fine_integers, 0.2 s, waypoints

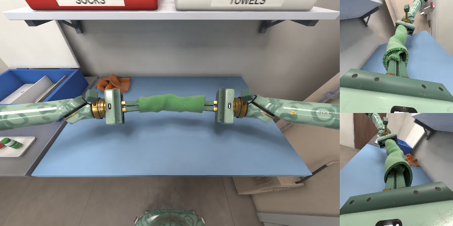R 484 -88 941, 19 97 -13, 82 -9 56, 3. L 482 88 941, 20 -97 -12, -82 -10 -57, 3. Base. Head 0 50. Camera 206 0 1230, 64 0 -77, 0 -100 0
48354,-8753,94060,-11233,-17063,-16651,298,48158,8823,94107,11294,-17056,16788,311,0,0,0,-6,8727

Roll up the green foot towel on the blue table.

49102,-8663,90958,-11725,-18263,-15330,0,48946,8725,91006,11799,-18273,15479,0,0,1,0,-6,8719
